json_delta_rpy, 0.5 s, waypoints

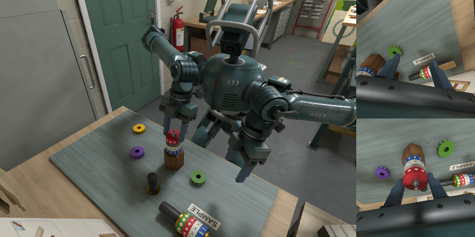R 474 55 1014, 25 3 -97, -11 99 0, 51. L 455 268 1014, 14 -11 -98, 62 79 0, 66. Base. Camera 820 386 1456, -59 -53 -62, -67 74 0

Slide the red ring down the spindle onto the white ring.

{"right": {"position": {"x": -0.3, "y": -0.6, "z": -14.2}, "grip": 0.41}, "left": {"position": {"x": -0.1, "y": -0.1, "z": 0.2}}, "base": {"forward": -0.2, "left": 0.0, "turn_left": 0.0}}
